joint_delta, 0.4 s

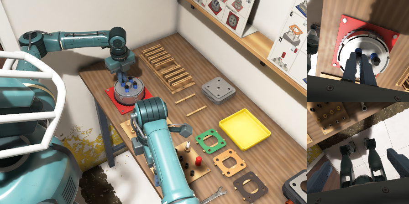R joints 112 25 -82 109 -66 100 -93, 349 -49 288, 0 0 -100, 0 -100 0, 110. L joints 44 82 -44 100 85 -91 -58, 393 472 97, 0 -1 -100, 96 29 0, 9. Torso joints 404. Base. Camera 214 -482 1047, 21 63 -75, 95 -32 0

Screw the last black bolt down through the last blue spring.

R500500500500500500500500 L500499501497500497455491 B500500500
